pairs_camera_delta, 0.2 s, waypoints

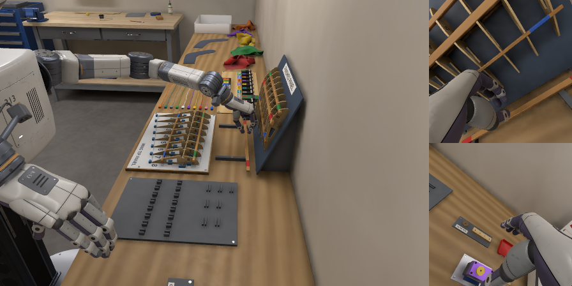R -221 145 481, -1 85 53, 100 4 -6, 96, tips 15 -12 123, 21 106 124, 4 106 125, -13 107 122, -28 104 102. L 120 -50 1166, 16 84 52, -99 11 12, 9, tips 15 -35 125, 24 -59 125, 6 -59 125, -10 -41 66, -21 -40 59. Base. Camera 646, 1 -84 -54

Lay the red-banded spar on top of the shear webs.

R: position x=+0 y=+0 z=+0 | L: position x=+1 y=+8 z=+6 rotation rx=+0.1 ry=+0.1 rz=-0.2 grip=-1 thumb thumb_x=+0 thumb_y=+0 thumb_z=+0 index index_x=+0 index_y=+1 index_z=+0 middle middle_x=+0 middle_y=+0 middle_z=+0 little little_x=+0 little_y=+0 little_z=+0 | base forward=+0 left=+0 turn_left=+0.0
